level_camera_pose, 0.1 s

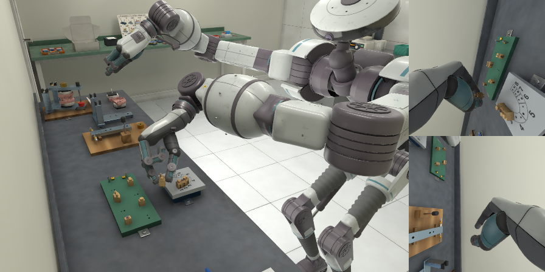R -312 267 1059, -69 70 15, -30 -10 -95, 10, tips 21 37 153, 23 80 155, 9 55 93. L -108 431 655, 14 70 -70, 95 9 29, 2, tips 21 -42 153, 24 -73 155, 9 -55 82. Base. Camera 527, 0 44 90, 100 0 0
R422567515431570515470490405010t500500500i500500500m500500500 L473608414514570430595509529002t500500500i500500500m500500500 B500500500

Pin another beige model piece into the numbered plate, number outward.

R422567515431570515470491405010 L480607424502570429599509512000t500495498i501506498
